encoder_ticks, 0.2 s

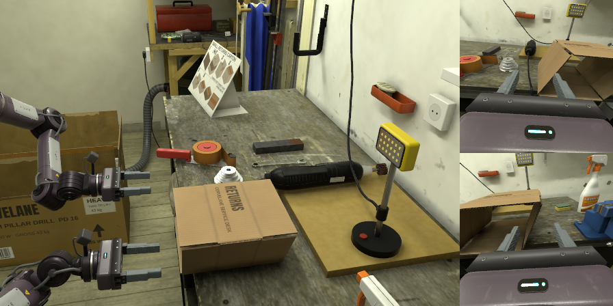R joints 45 49 -107 116 84 -37 -150, 519 -176 117, 100 -2 -7, -2 -100 0, 70. L joints 39 45 -99 118 83 -36 -158, 512 139 126, 100 -1 -7, -1 -100 0, 70. Torso joints 790. Base. Camera 530 -868 765, 20 85 -48, 98 -22 1
2562,2608,830,3370,3005,1624,337,70,2488,2557,916,3387,2995,1642,248,70,790,0,0,2048

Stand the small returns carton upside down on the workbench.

2563,2607,830,3368,3001,1621,341,70,2487,2550,918,3383,2996,1640,244,70,790,0,0,2048
